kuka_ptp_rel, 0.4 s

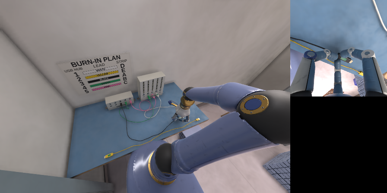R joints -58 -23 -98 135 -32 46 72, 257 -229 810, 0 0 -100, 1 -100 0, 11, tips 0 -11 130, 14 5 133, -14 4 133. Torso joints 394. Base. Camera 14 121 1418, 64 -25 -73, -37 -93 0

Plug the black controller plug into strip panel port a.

PTP_REL {A1 10.06, A2 -0.14, A3 16.15, A4 -0.94, A5 3.15, A6 6.25, A7 -8.38}
GRIP(0.0)
